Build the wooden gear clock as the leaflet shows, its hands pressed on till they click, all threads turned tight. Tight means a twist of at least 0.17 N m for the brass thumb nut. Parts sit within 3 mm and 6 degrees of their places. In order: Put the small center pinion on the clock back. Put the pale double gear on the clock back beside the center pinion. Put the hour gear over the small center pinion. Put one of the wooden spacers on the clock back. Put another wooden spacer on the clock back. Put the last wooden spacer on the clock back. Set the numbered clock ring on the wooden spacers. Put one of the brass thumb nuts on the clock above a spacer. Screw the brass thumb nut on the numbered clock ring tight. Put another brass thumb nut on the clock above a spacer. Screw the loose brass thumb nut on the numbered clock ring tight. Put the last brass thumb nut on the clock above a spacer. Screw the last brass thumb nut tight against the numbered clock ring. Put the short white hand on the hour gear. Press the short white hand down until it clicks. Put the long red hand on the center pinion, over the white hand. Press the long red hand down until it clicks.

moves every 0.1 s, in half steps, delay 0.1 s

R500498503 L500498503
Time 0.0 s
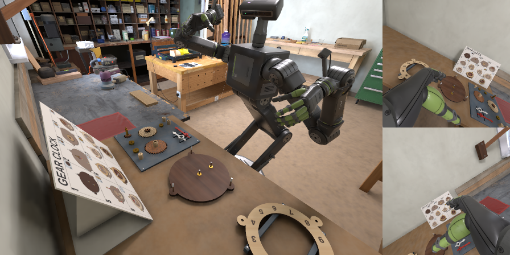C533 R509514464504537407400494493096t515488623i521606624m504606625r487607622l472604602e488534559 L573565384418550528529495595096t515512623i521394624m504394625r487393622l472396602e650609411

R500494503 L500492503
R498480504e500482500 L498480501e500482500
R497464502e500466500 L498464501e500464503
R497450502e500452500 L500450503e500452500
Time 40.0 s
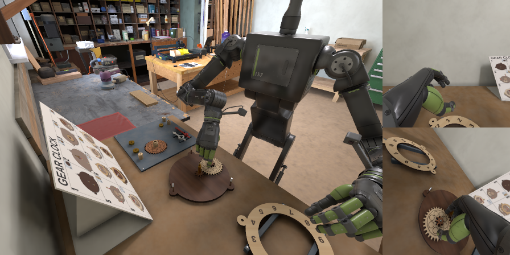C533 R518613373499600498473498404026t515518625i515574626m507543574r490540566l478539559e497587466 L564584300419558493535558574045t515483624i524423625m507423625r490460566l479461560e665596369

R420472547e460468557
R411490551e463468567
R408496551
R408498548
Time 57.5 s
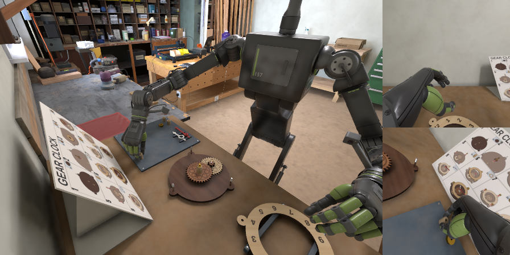C533 R452621384501600500474500404004t515533624i516560625m506544572r490540563l479539557e485574477 L564584300419558493535558574045t515483624i524423625m507423625r490460566l479461560e665596369

Rm500500497r500500497
Rm500500497r500500497l500500498
R501494502m500500497r500500497l500500498
R502476503
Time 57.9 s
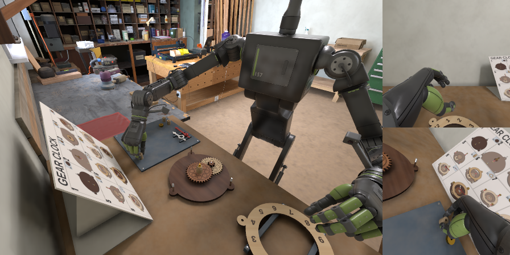C533 R452621384501600500474500404003t515533624i516560625m506544568r491540560l479540554e485574477 L564584300419558493535558574045t515483624i524423625m507423625r490460566l479461560e665596369

R504454502m500500497r500501498l500501498e490478503
R513430498
R530418490
R557430480m500501498r499501499l500501499
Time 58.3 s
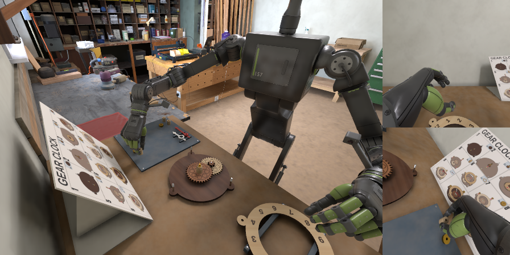C533 R454610383501600500474500404004t515533624i516560625m506544565r491541558l479540552e483569478 L564584300419558493535558574045t515483624i524423625m507423625r490460566l479461560e665596369

R580452471
R594476465
R599492462r500501499
R600500463
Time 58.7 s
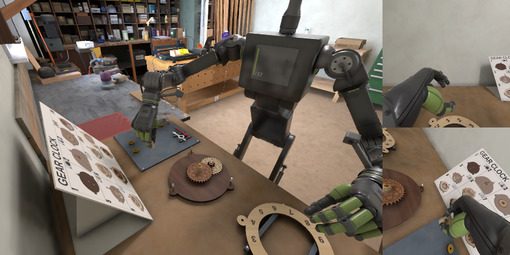C533 R468601378500600500473500404004t515533624i516560625m506545563r490541557l478541551e483569475 L564584300419558493535558574045t515483624i524423625m507423625r490460566l479461560e665596369

R600498463
R600498463
R600498463
R600500463
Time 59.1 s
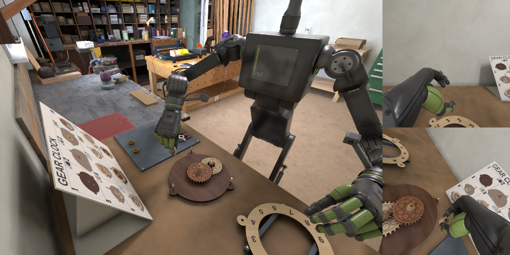C533 R489601369501600500473500404004t515533624i516560625m506545563r490542556l478541551e487573466 L564584300419558493535558574045t515483624i524423625m507423625r490460566l479461560e665596369

R598500465e527508443
R600498463
R597498463
R598498465
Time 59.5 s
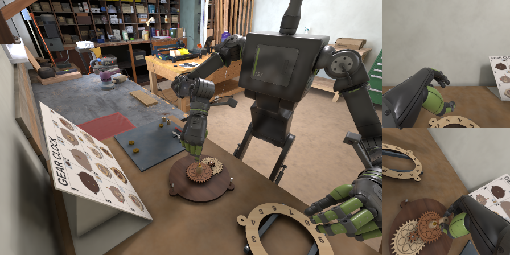C533 R513602359501600500473500404004t515533624i516560625m506545563r490542556l478541551e495576451 L564584300419558493535558574045t515483624i524423625m507423625r490460566l479461560e665596369

R595500464
R586508469
R571518475
R543526488
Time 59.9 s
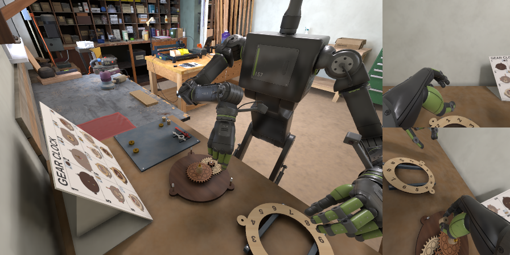C533 R533603352501600500474500404004t515533624i516560625m506545563r490542556l478541551e505578439 L564584300419558493535558574045t515483624i524423625m507423625r490460566l479461560e665596369

R516528498
R501518502
hold
hold
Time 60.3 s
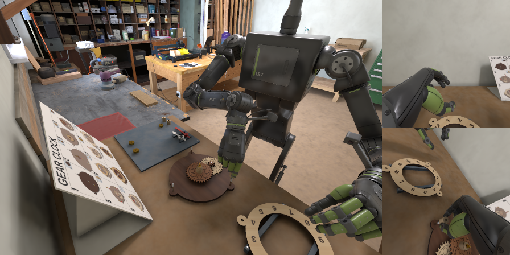C533 R537608350501600500473500404004t515533624i516560625m506545563r490542556l478541551e507580439 L564584300419558493535558574045t515483624i524423625m507423625r490460566l479461560e665596369

hold
R502502503498500501500
R501504504495500504500
R500504503
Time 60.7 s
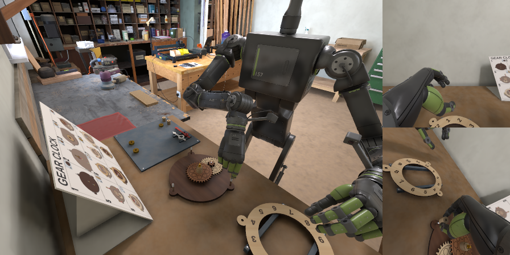C533 R537609350499600499474499404004t515533624i516560625m506545563r490542556l478541551e507581440 L564584300419558493535558574045t515483624i524423625m507423625r490460566l479461560e665596369

R500502503497500502500
hold
hold
R500498503
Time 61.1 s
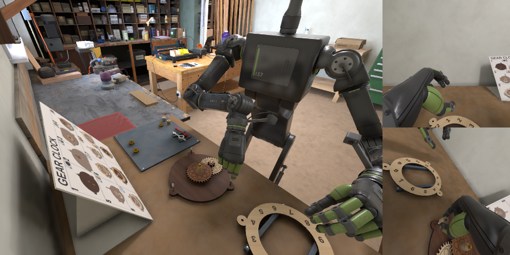C533 R537610350498600497474497404004t515533624i516560625m506545563r490542556l478541551e507581440 L564584300419558493535558574045t515483624i524423625m507423625r490460566l479461560e665596369

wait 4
R498498504t503517494r500501500
hold
hold
hold
